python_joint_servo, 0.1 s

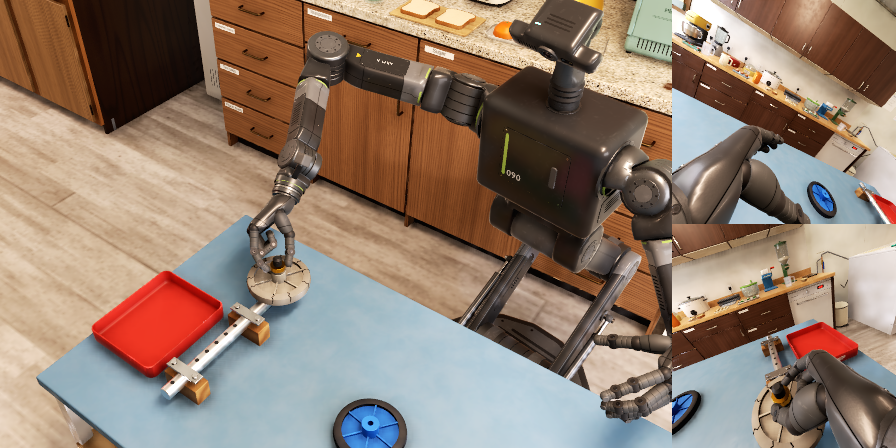R joints 118 63 -123 106 -128 20 -65, 598 -228 961, 31 73 -61, 92 -39 0, 15, tips 15 28 124, 14 72 124, 7 45 63, -10 42 56, -22 42 51. L joints 22 37 37 124 67 -79 61, 467 369 1074, 55 -76 -35, -83 -55 -10, 96, tips 15 12 123, 21 -106 124, 4 -106 125, -13 -107 122, -28 -104 102. Torso joints 222. Base. Camera 1184 543 1899, -52 -54 -66, -72 70 0
right.servo_j([2.063, 1.094, -2.151, 1.845, -2.235, 0.352, -1.128])
right.gripper.move(0.015)
right.move_thumb(0.015, 0.028, 0.124)
right.move_index(0.014, 0.072, 0.124)
right.move_middle(0.007, 0.045, 0.063)
right.move_ring(-0.010, 0.042, 0.056)
right.move_little(-0.022, 0.042, 0.051)
left.servo_j([0.386, 0.639, 0.639, 2.157, 1.167, -1.375, 1.073])
left.gripper.move(0.096)
left.move_thumb(0.015, 0.012, 0.123)
left.move_index(0.021, -0.106, 0.124)
left.move_middle(0.004, -0.106, 0.125)
left.move_ring(-0.013, -0.107, 0.122)
left.move_little(-0.028, -0.104, 0.102)
torso.move(0.222)
base.move(0.000, 0.000, 0.000)

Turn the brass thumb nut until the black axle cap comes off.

right.servo_j([2.065, 1.094, -2.153, 1.841, -2.231, 0.350, -1.131])
right.gripper.move(0.023)
right.move_thumb(0.016, 0.018, 0.123)
right.move_index(0.014, 0.082, 0.125)
right.move_middle(0.007, 0.044, 0.066)
right.move_ring(-0.010, 0.040, 0.058)
right.move_little(-0.022, 0.040, 0.053)
